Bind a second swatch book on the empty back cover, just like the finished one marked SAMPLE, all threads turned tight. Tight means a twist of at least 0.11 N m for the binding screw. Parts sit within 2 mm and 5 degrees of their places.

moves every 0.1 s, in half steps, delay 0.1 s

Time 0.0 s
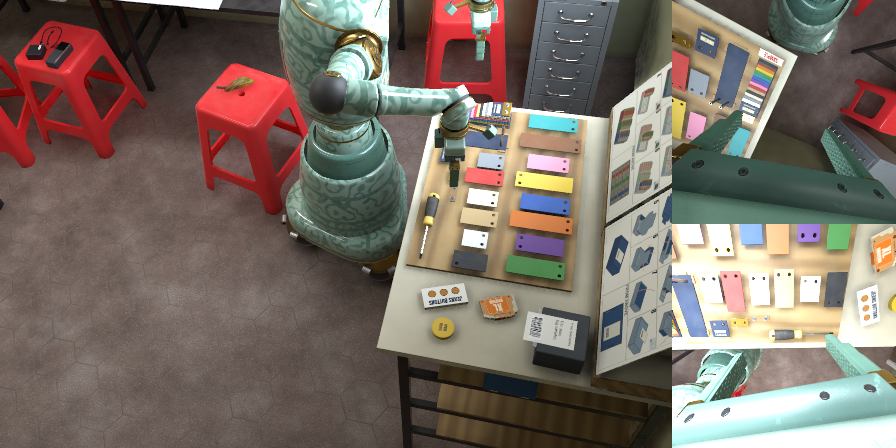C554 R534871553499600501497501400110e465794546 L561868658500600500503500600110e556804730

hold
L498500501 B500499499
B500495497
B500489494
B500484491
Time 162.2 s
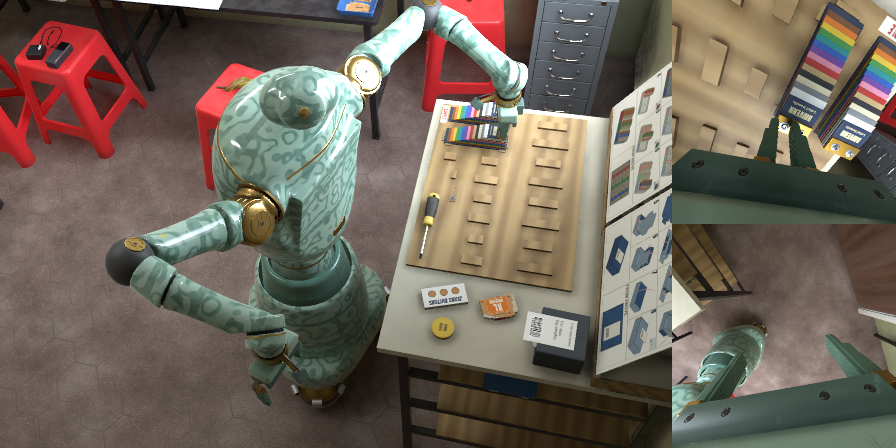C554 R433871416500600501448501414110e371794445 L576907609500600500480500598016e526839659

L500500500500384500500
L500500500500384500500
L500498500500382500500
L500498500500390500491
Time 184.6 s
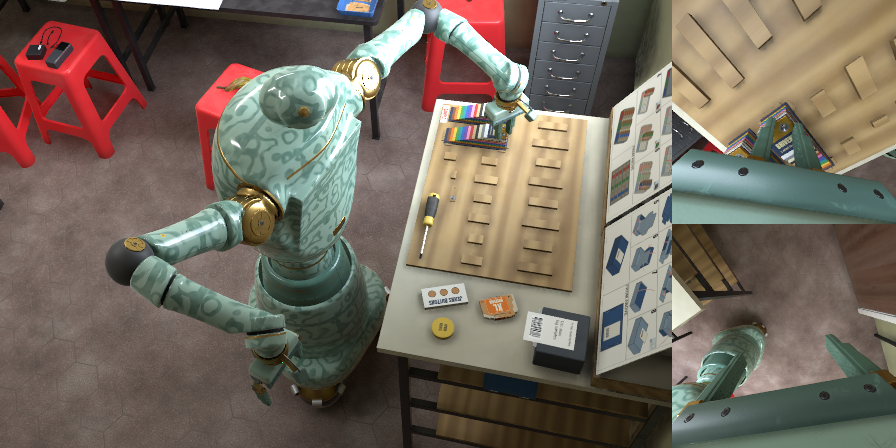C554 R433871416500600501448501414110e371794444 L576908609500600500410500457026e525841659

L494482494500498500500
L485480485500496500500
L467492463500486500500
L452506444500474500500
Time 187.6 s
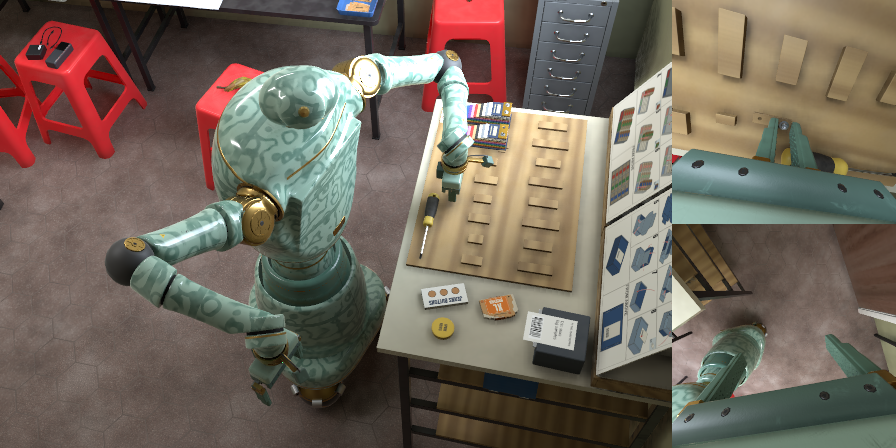C554 R433871416500600501448501414110e371794444 L538919565501600500475500403018e536868637

L500504500
hold
hold
L500500500498500501482
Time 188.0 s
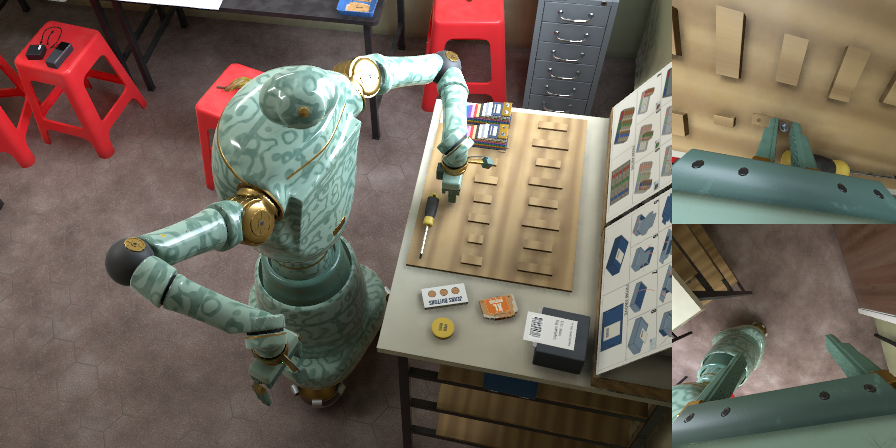C554 R433871416500600501448501414110e371794444 L538920565501600500475500403018e536868637

hold
L498500501500500500500
hold
hold
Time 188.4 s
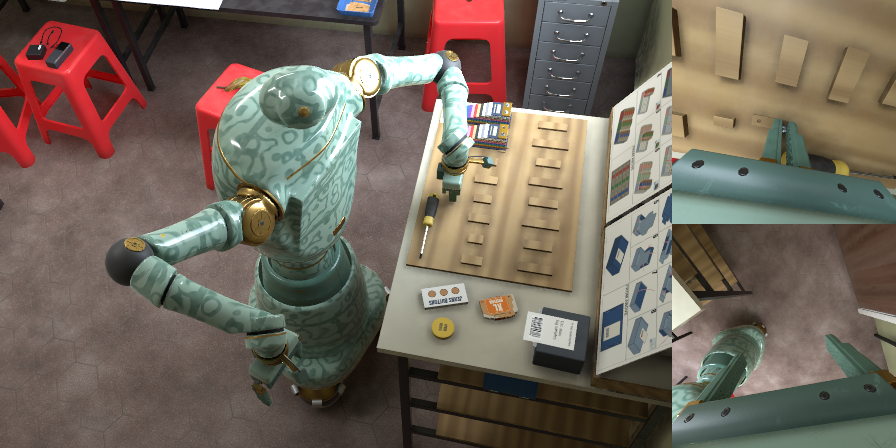C554 R433871416500600501448501414110e371794444 L538920565501600500475500403008e536868638

hold
L500484504
L506470511501496502500
L523466531500468500500
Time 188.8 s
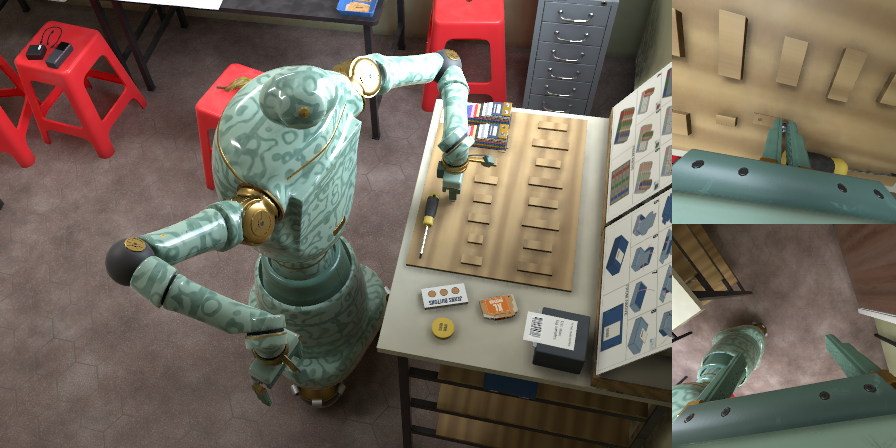C554 R433871416500600501448501414110e371794444 L539917566501600500476500403007e537866638

L540472549500438500500
L545480555500422500500
L541486551500418500500
L535488545500418500500
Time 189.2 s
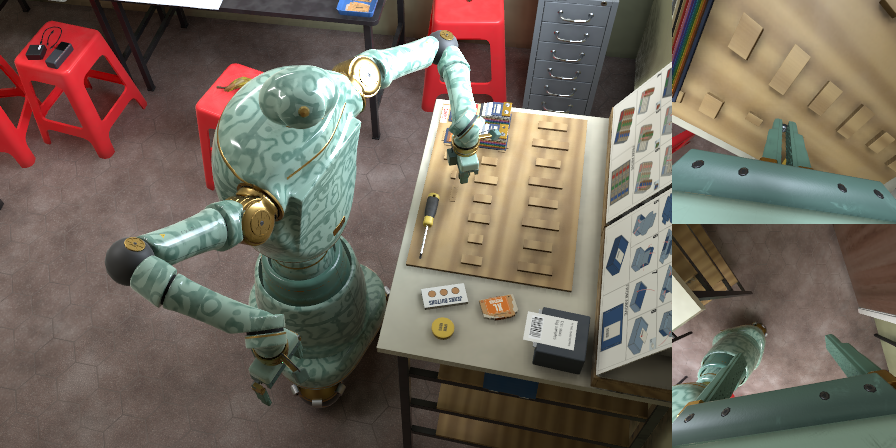C554 R433871416500600501448501414110e371794444 L547912577500600500530500405007e534856648

L533488541500416500500
L532488539500416500500
L532490539500416500500
L530490539502416499500
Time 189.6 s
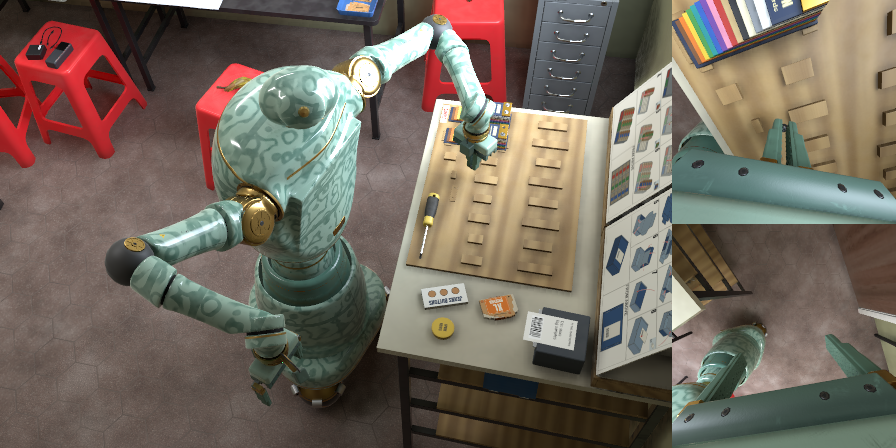C554 R433871416500600501448501414110e371794444 L555910586500600499581499441007e530848654

L530490539502414499500
L531490538500414500500
L531490538500414500500
L529490537500416500500
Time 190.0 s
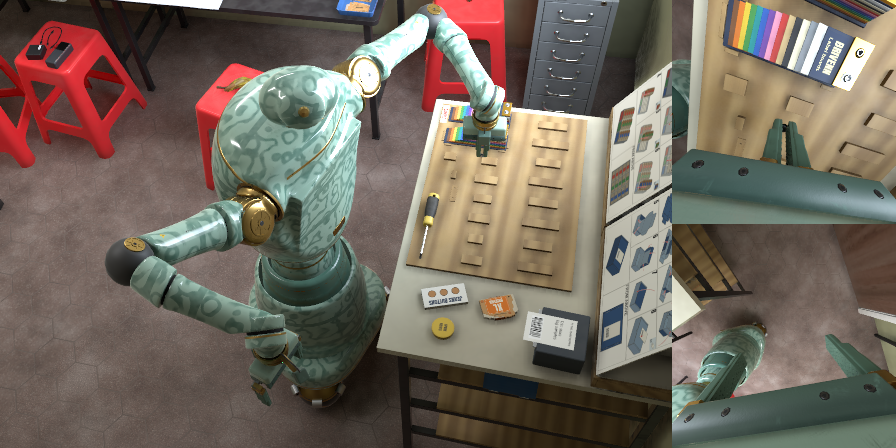C554 R433871416500600501448501414110e371794444 L561908593500600500600500495007e528844657

L530490539500416500500
L530490539500416500500
L533488541500416500500
L537488544500416500500
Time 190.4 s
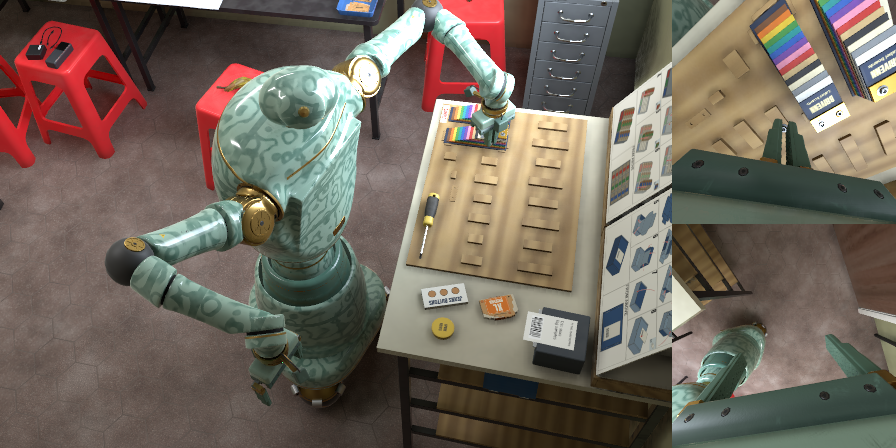C554 R433871416500600501448501414110e371794444 L568906603500600500578500562007e525839660

L539488547500418500500
L540488549502426499500
L540488549502436499500
L528498535500460500500
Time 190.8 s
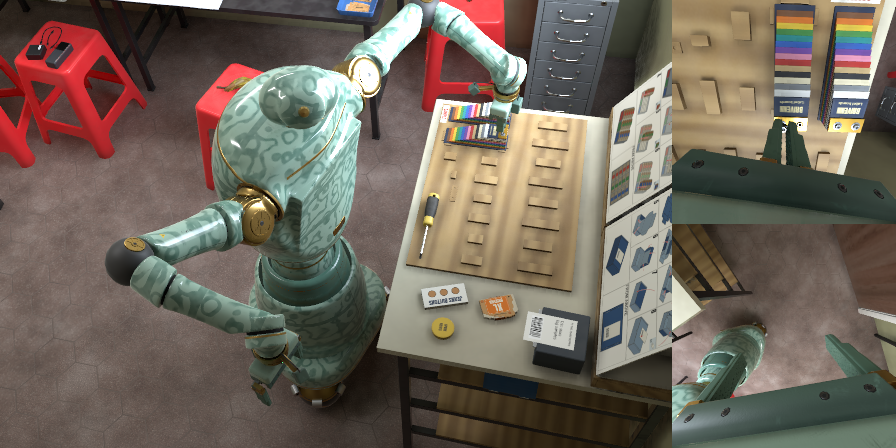C554 R433871416500600501448501414110e371794444 L577903613500600500533500594007e524836661

L515510519499482498500
L505512509
L501508502
hold
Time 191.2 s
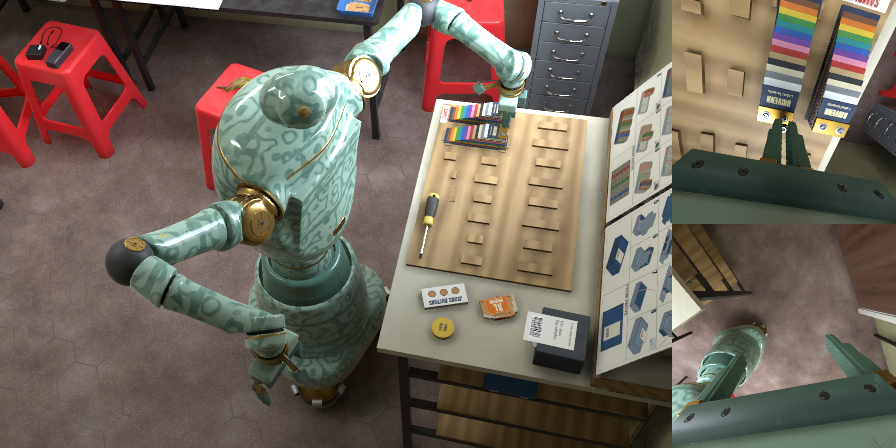C554 R433871416500600501448501414110e371794444 L579905616501600499525500597007e523836661

hold
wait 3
L493502504
L488504504501498502500
L490504503
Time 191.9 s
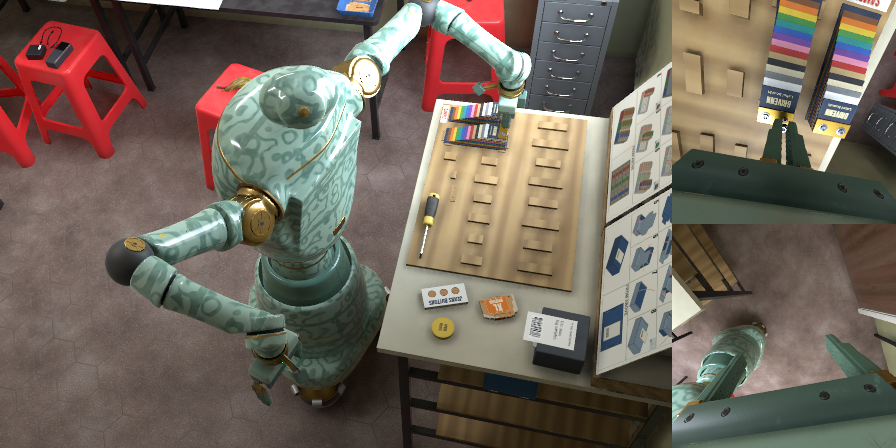C554 R433871416500600501448501414110e371794444 L578906616501600500525500597007e523836661

L496504500500500500500
L500504500
hold
L500502500
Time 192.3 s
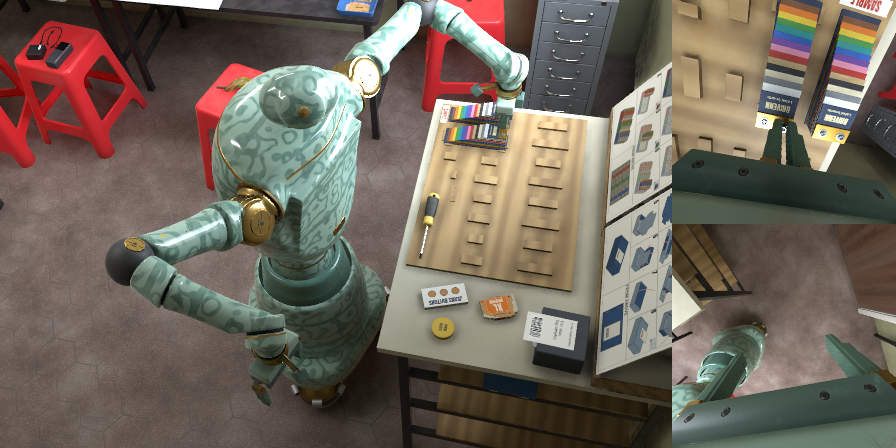C554 R433871416500600501448501414110e371794444 L577907616500600500525500597007e523835661

hold
hold
L500500500
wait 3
L500500500
L498502501500508500500
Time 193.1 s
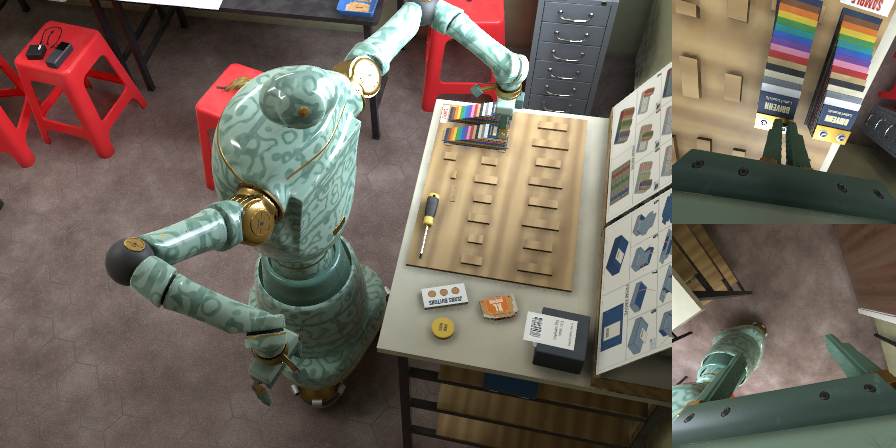C554 R433871416500600501448501414110e371794444 L577907616500600500525500597007e523836661

L499502503500548500500
L500500504500592500500
L502500504500610500500
L502500504500614500500
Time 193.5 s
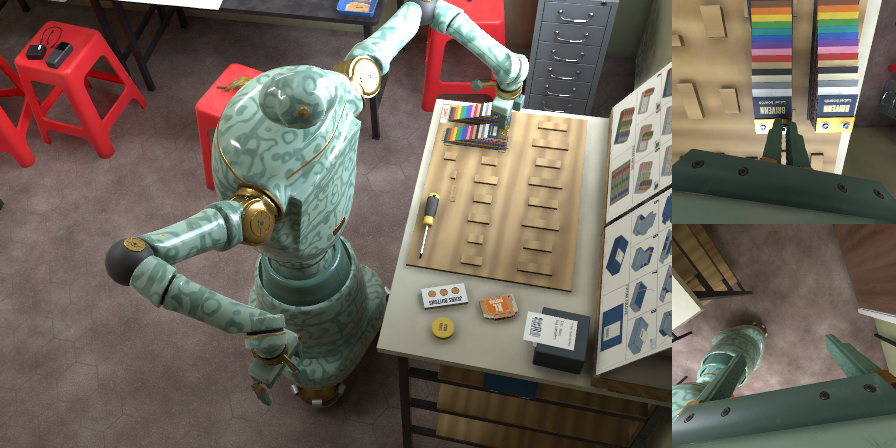C554 R433871416500600501448501414110e371794444 L577907616500600499557500582007e523835661

L502500504500614500500
L504500503500614500500
L503500501500614500500
L503500501499614498500
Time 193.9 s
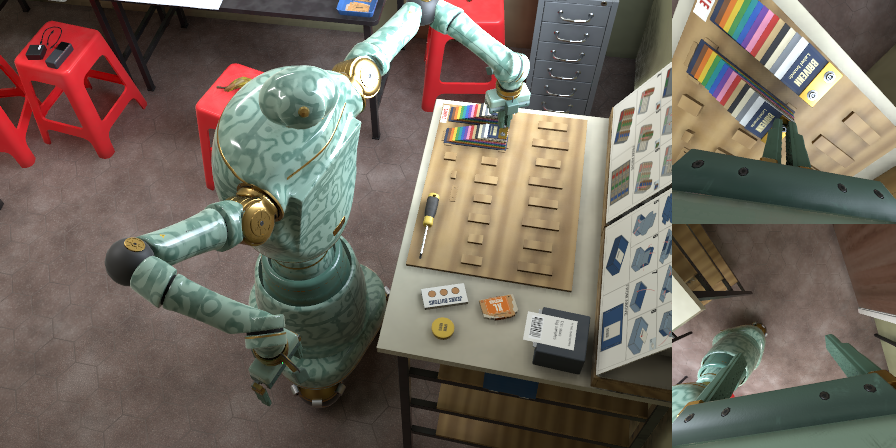C554 R433871416500600501448501414110e371794444 L578907617500600499600500499007e523836661

L503500501499614498500
L502500499500614500500
L504500498502616499500
L504500498499616498500
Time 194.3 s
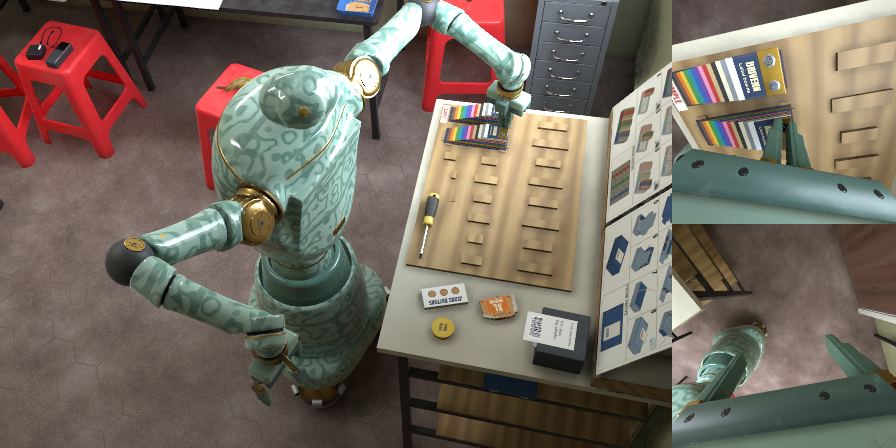C554 R433871416500600501448501414110e371794444 L578907616500600500564500423007e524837661

L501500497499616498500
L501500497500614500500
L501500497500614500500
L501500497499614498500
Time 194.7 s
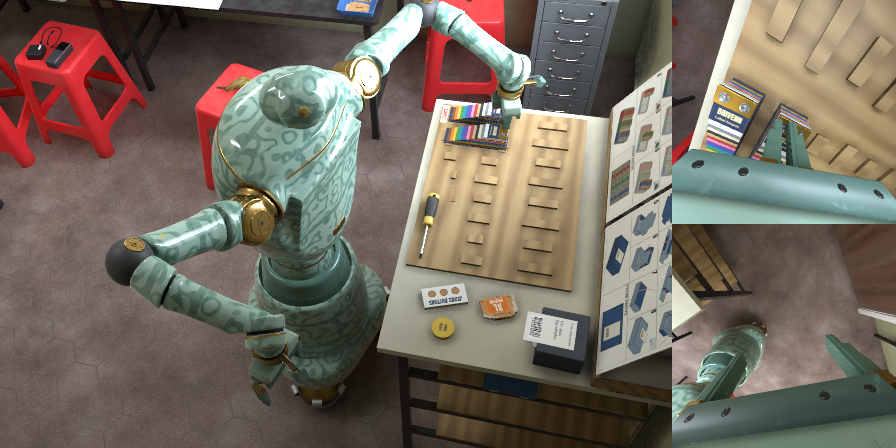C554 R433871416500600501448501414110e371794444 L579907616500600500493500400007e524837661

L499500498499616498500
L499500498500606500500
L499500498500566500500
L500500500500524500500
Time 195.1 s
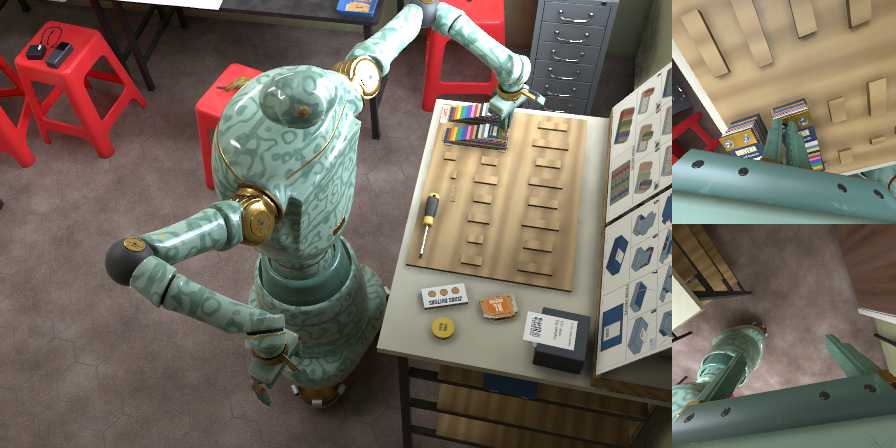C554 R433871416500600501448501414110e371794444 L578907615500600500417500444007e524837661

hold
hold
L500500500500500500510
L500500500500500500509
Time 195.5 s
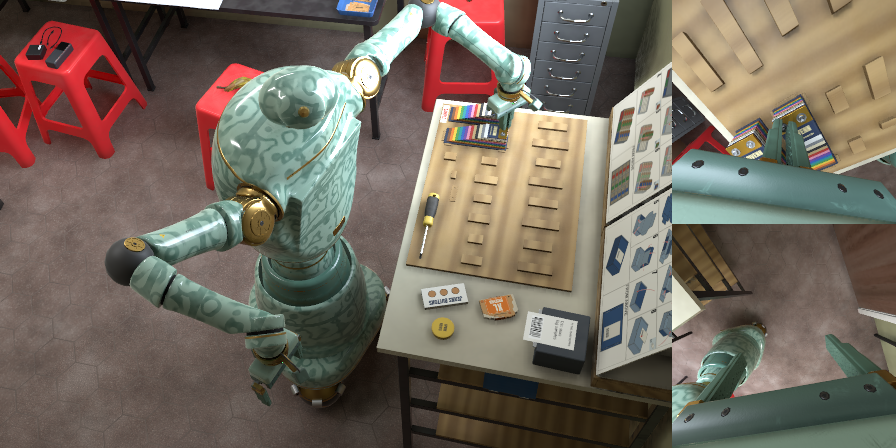C554 R433871416500600501448501414110e371794444 L578907615500600500415500447007e524837661

hold
L500500500
L498500501499474498500
L497498504499428498500
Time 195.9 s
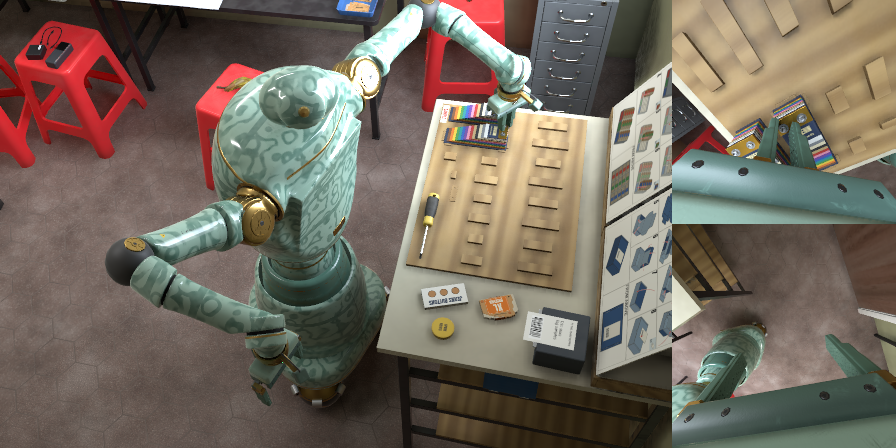C554 R433871416500600501448501414110e371794444 L578908615500600500417500445016e524837661

L497496506500396500500
L497498504500382500500
L498500501500382500500
L500500500500384500500
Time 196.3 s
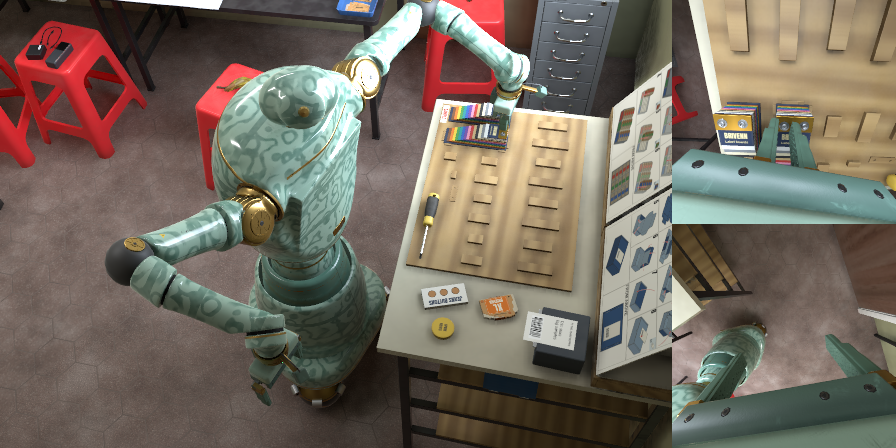C554 R433871416500600501448501414110e371794444 L578907616501600500479500402016e523836661

L500500500500384500500
L500500500500382500500
L500500500500382500500
L498498501501382502500
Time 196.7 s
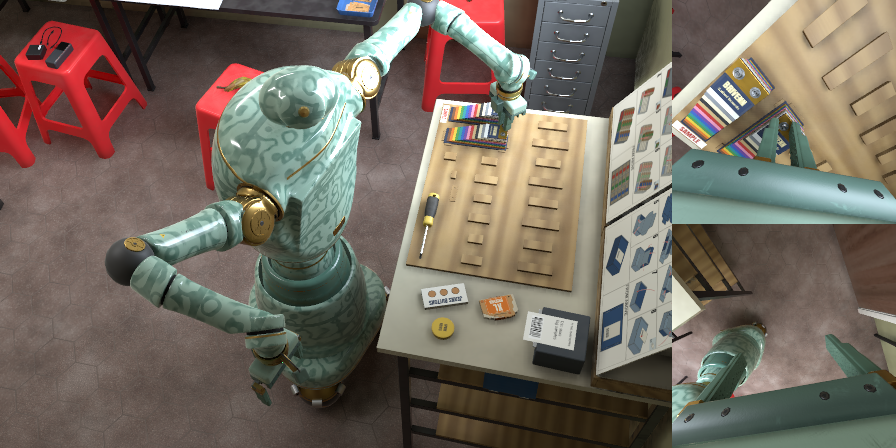C554 R433871416500600501448501414110e371794444 L578907616501600500562499422016e523836661

L498498501501382502500
L500500500500384500500
L500500500500384500500
L500500500500382500500
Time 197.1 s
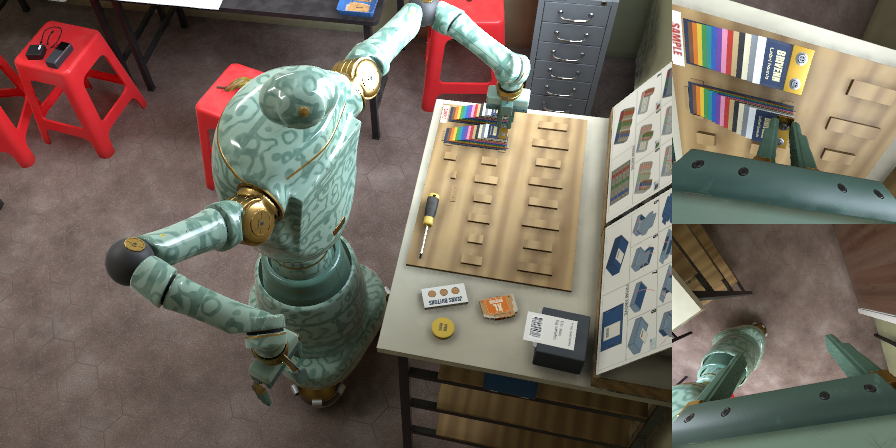C554 R433871416500600501448501414110e371794444 L578907616500600500600500499016e523836661

L500500500500384500500
L498500501500384500500
L498500501500382500500
L500498500500382500500
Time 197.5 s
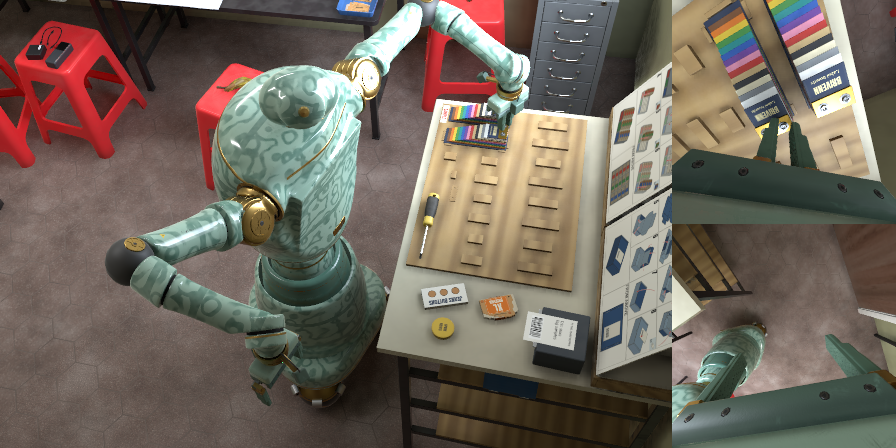C554 R433871416500600501448501414110e371794444 L578908616500600499565500576016e523836661

L500498500500382500500
L500500500500384500500
L500500500500384500500
L498500501500384500500
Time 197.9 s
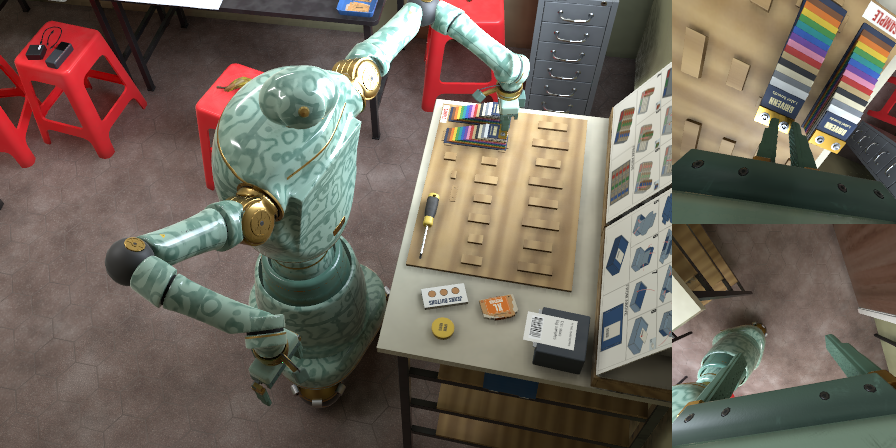C554 R433871416500600501448501414110e371794444 L578908616501600500481500598016e523836661

L497500499500384500500
L500498500500382500500
L500498500500382500500
L500500500500384500500
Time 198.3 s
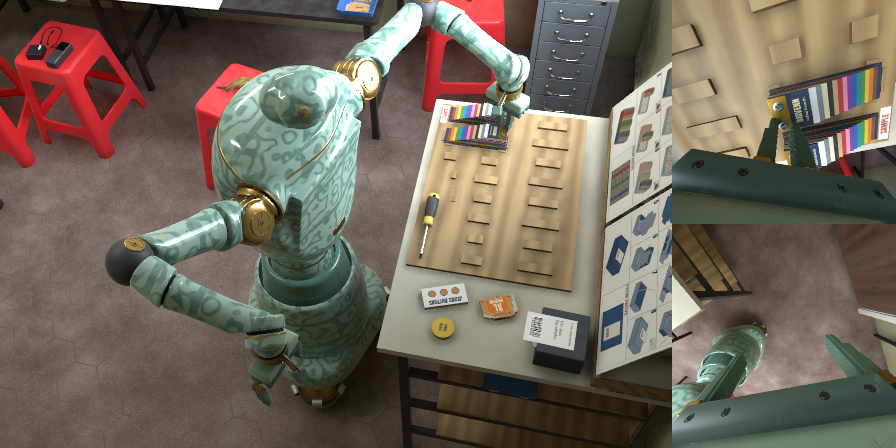C554 R433871416500600501448501414110e371794444 L578908616500600500418500557016e523836661

L500500500500410500490
L500500500500456500500
hold
hold
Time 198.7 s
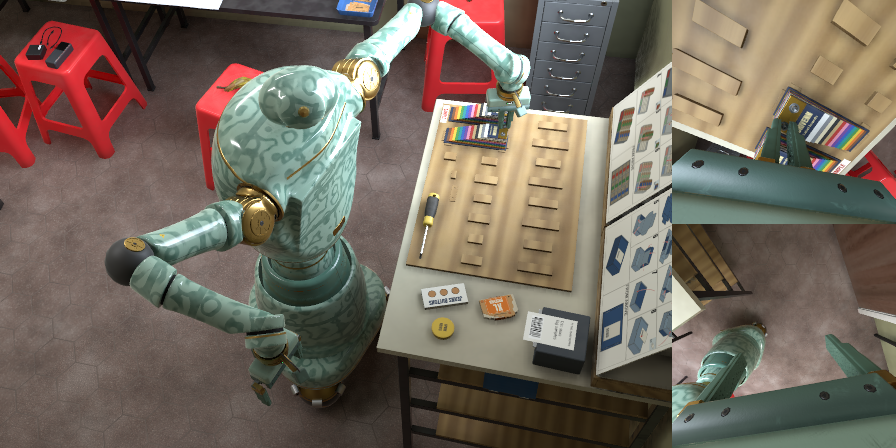C554 R433871416500600501448501414110e371794444 L578907616500600500400500497008e523836661

L500500500499528498500
L500500500499574498500
L500502500500606500500
L500502500500616500500
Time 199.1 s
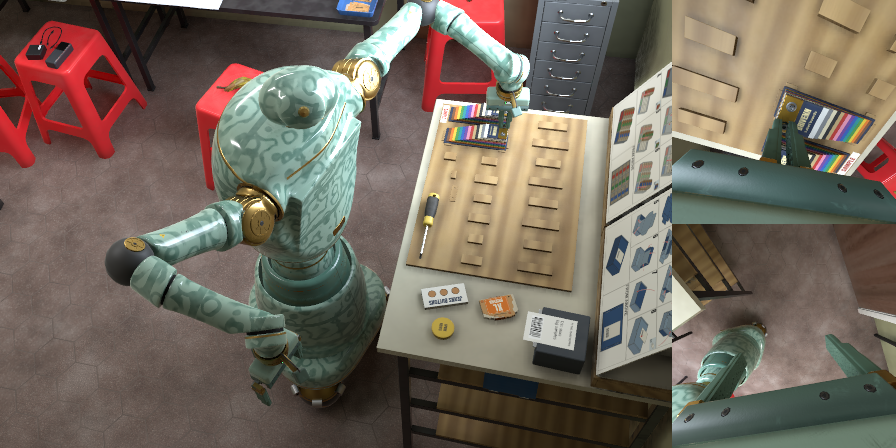C554 R433871416500600501448501414110e371794444 L578907616501600500406501533008e523836661

L500502500500616500500
L500502500500618500500
L500502500500618500500
L500502500500618500500
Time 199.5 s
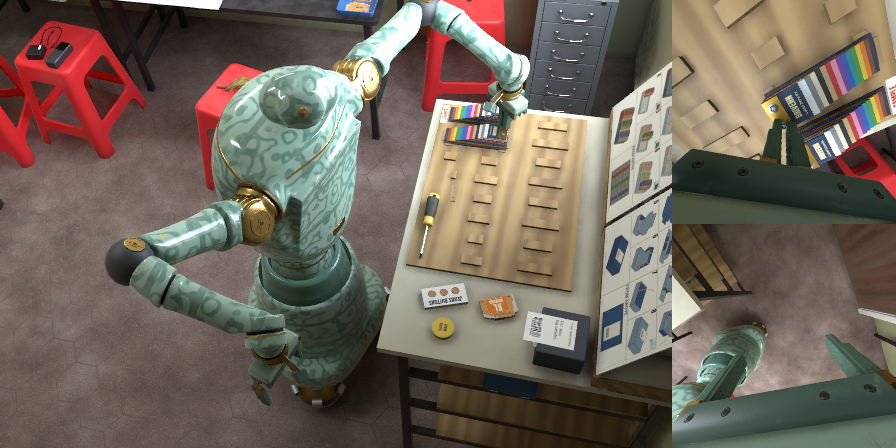C554 R433871416500600501448501414110e371794444 L578907616501600500466501594008e523836661

L500502500500618500500
L498502501500618500500
L498502501500616500500
L498502501501616502500
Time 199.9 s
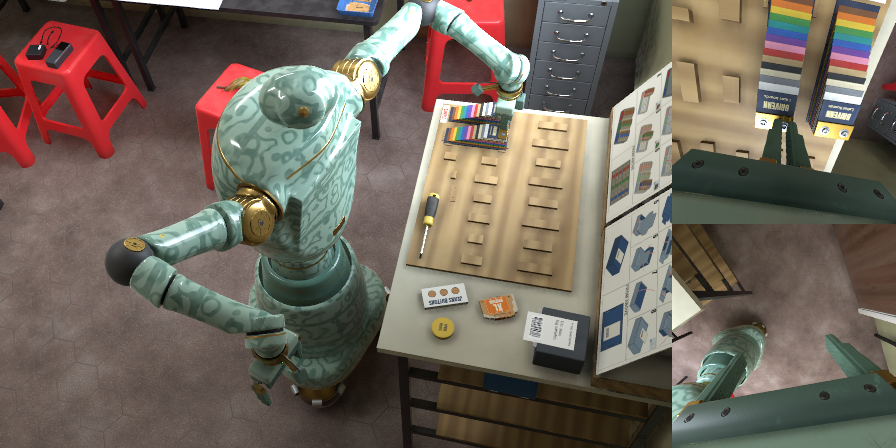C554 R433871416500600501448501414110e371794444 L578908616501600499552500586008e523836661

L500502500501616502500
L500502500500616500500
L500502500499618498500
L501502502500618500500
